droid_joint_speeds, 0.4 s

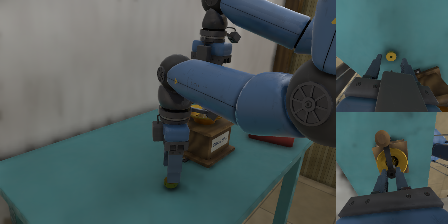R joints -26 21 86 0 -108 -78, 511 -4 193, 0 0 -100, -97 -24 0, 24. L joints -6 -3 91 0 -88 69, 413 176 47, 0 -1 -100, 89 -46 0, 56. Torso joints 816. Base. Camera -11 501 391, 76 -55 -36, -57 -82 5

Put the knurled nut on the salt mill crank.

[-0.01, -0.03, -0.11, 0.00, 0.13, 0.01, 1.00, 0.00, 0.03, -0.23, 0.00, 0.20, 0.00, 0.41, 0.000, 0.000, 0.000, 0.000]
